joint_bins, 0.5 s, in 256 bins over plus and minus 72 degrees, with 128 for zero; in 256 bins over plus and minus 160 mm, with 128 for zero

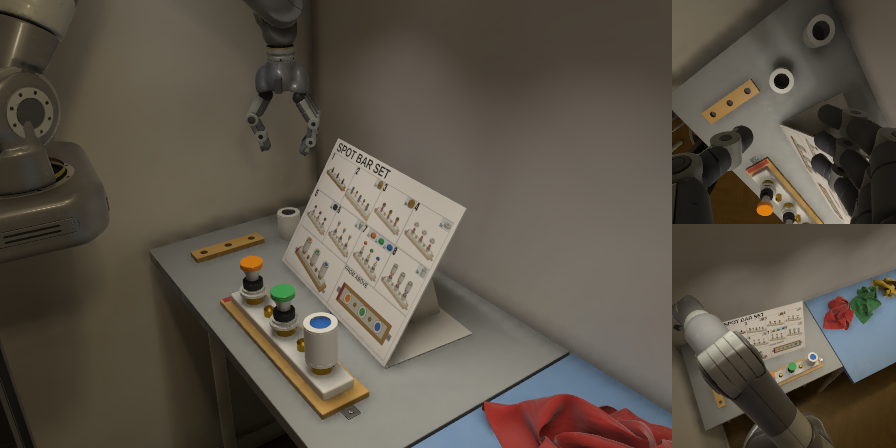R joints -33 33 -13 98 -6 58 32, 581 217 253, -1 -1 -100, 85 -53 0, 65, tips 0 -45 176, 30 43 178, 0 43 178, -30 43 178. Torso joints 868. Camera 76 -922 664, 43 78 -45, 87 -49 -2

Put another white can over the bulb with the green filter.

126 147 130 121 136 115 129 111 128 128 128 128 128 128 128 128 128 128 128 128 128
